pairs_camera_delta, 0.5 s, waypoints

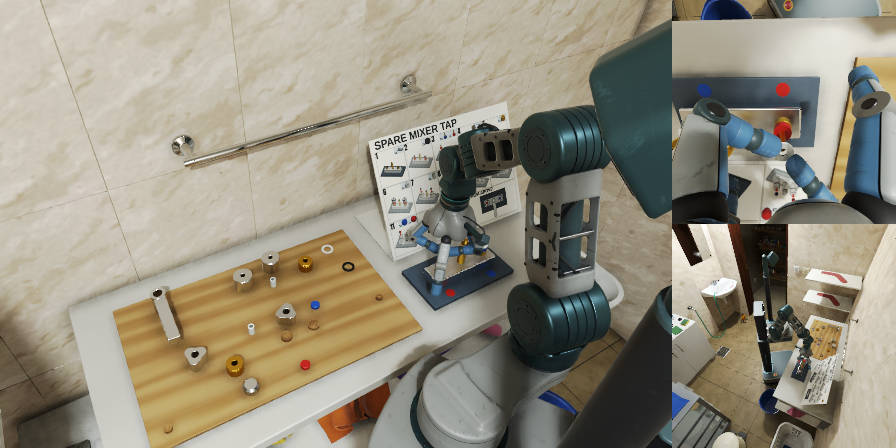R 239 75 1161, -1 74 67, -96 -19 19, 13, tips 0 -16 127, 102 0 153, 0 16 127, -102 0 153. Base. Camera 916, 2 -74 -67

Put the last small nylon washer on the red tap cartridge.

position x=+0 y=+12 z=+11 rotation rx=+0.0 ry=+0.0 rz=+0.0 grip=-13 thumb thumb_x=+0 thumb_y=+2 thumb_z=-1 index index_x=+0 index_y=+0 index_z=+0 middle middle_x=+0 middle_y=-3 middle_z=-2 ring ring_x=+0 ring_y=+0 ring_z=+0 | base forward=+0 left=+0 turn_left=+0.0
